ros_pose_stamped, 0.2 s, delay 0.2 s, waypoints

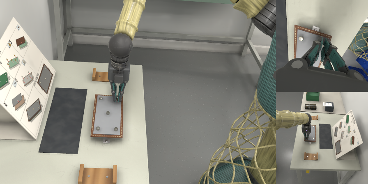R 682 -332 59, 0 0 -100, -90 43 0, 8. Base. Camera 1141 586 918, -40 -66 -63, -89 45 9
pose: {position: {x: 0.6822, y: -0.3318, z: 0.0589}, orientation: {x: -0.532, y: 0.847, z: 0.001, w: 0.003}}
gripper: {position: 0.0075}
base: {forward: 0.0000, left: 0.0000, turn_left: 0.000}

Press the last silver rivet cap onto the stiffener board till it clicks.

pose: {position: {x: 0.6823, y: -0.3317, z: 0.0494}, orientation: {x: -0.532, y: 0.847, z: -0.001, w: 0.001}}
gripper: {position: 0.0000}
